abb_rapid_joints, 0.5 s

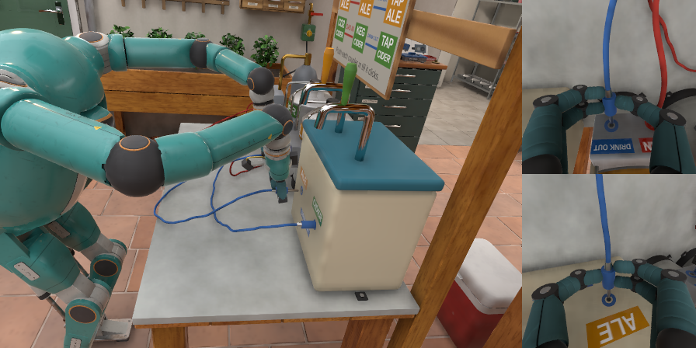R joints 95 55 -62 80 91 -73 -50, 629 -126 883, 17 32 -93, -11 95 30, 11, tips 0 -15 129, 12 13 130, -12 13 130. L joints 109 41 -76 77 83 -82 -33, 616 66 883, 19 1 -98, 5 100 2, 10, tips 0 15 129, 12 -12 130, -12 -12 130. Torso joints 411. Base. Camera 506 -872 1359, 8 87 -49, 100 -5 8
T_ROB_R: MoveAbsJ [95.3,54.6,-62.3,80.0,90.8,-72.8,-49.8], vmax, fine, tool0;
T_ROB_R: g_MoveTo 11.3;
T_ROB_R: Set_thumb [0.0,-15.4,128.7];
T_ROB_R: Set_index [11.5,13.3,129.8];
T_ROB_R: Set_middle [-11.5,12.7,130.2];
T_ROB_L: MoveAbsJ [108.8,41.2,-76.5,76.9,82.6,-82.3,-32.7], vmax, fine, tool0;
T_ROB_L: g_MoveTo 10.0;
T_ROB_L: Set_thumb [0.0,15.2,128.7];
T_ROB_L: Set_index [11.5,-12.0,129.9];
T_ROB_L: Set_middle [-11.5,-12.0,130.2];
Set_torso [411.2];
Set_base [0.0,0.0,0.0];

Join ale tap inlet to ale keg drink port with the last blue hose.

T_ROB_R: MoveAbsJ [97.0,50.3,-62.0,70.4,91.1,-73.9,-55.1], vmax, fine, tool0;
T_ROB_R: g_MoveTo 0.0;
T_ROB_R: Set_thumb [0.0,-4.0,122.8];
T_ROB_R: Set_index [11.5,2.5,123.9];
T_ROB_R: Set_middle [-11.5,2.9,125.5];
T_ROB_L: MoveAbsJ [109.2,37.7,-76.1,67.3,82.7,-82.0,-39.7], vmax, fine, tool0;
T_ROB_L: g_MoveTo 0.0;
T_ROB_L: Set_thumb [0.0,4.0,121.7];
T_ROB_L: Set_index [11.5,-2.9,124.0];
T_ROB_L: Set_middle [-11.5,-1.0,124.2];
Set_base [0.1,0.0,0.0];
